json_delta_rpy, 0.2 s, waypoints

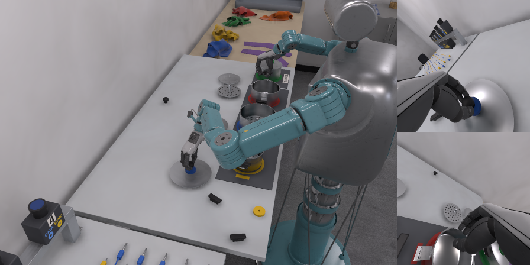R 439 -303 1024, 0 0 -100, 97 -23 0, 22, tips 15 28 125, 21 66 125, 4 65 125. L 466 318 905, 0 0 -100, -2 -100 0, 21, tips 15 -28 124, 21 -65 126, 4 -63 125. Base. Camera -79 1145 1796, 42 -68 -60, -85 -52 0

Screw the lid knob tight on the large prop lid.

{"right": {"position": {"x": 0.1, "y": 0.3, "z": -0.6}, "thumb": {"thumb_x": 0.0, "thumb_y": 0.1, "thumb_z": 0.0}, "index": {"index_x": 0.0, "index_y": -0.2, "index_z": 0.0}, "middle": {"middle_x": 0.0, "middle_y": -0.1, "middle_z": 0.4}}, "left": {"position": {"x": -0.4, "y": 1.1, "z": -3.0}, "rotation": {"roll": 0.0, "pitch": 0.0, "yaw": -16.0}, "grip": 0.06, "thumb": {"thumb_x": 2.0, "thumb_y": -22.5, "thumb_z": -7.5}, "index": {"index_x": 0.0, "index_y": 16.0, "index_z": -5.0}, "middle": {"middle_x": 0.3, "middle_y": 6.4, "middle_z": -2.5}}, "base": {"forward": 0.0, "left": -0.1, "turn_left": 0.0}}
